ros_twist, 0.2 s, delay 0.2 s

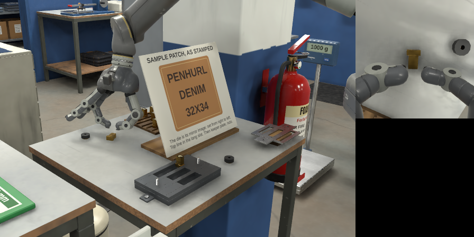R 722 -235 29, 12 26 -96, 98 -18 8, 15, tips 0 -21 157, 30 122 159, 0 18 160, -30 124 157. Base. Camera 418 760 446, 11 -93 -35, -99 -12 1

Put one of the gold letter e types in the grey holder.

twist: {linear: {x: 0.000, y: 0.004, z: -0.034}, angular: {x: 0.00, y: 0.00, z: 0.00}}
gripper: {position: 0.015}
thumb: {thumb_x: 0.000, thumb_y: 0.000, thumb_z: 0.000}
index: {index_x: 0.000, index_y: 0.000, index_z: 0.000}
middle: {middle_x: 0.000, middle_y: 0.000, middle_z: 0.000}
ring: {ring_x: 0.000, ring_y: 0.000, ring_z: 0.000}
cmd_vel: {linear: {x: 0.000, y: 0.000}, angular: {z: 0.00}}
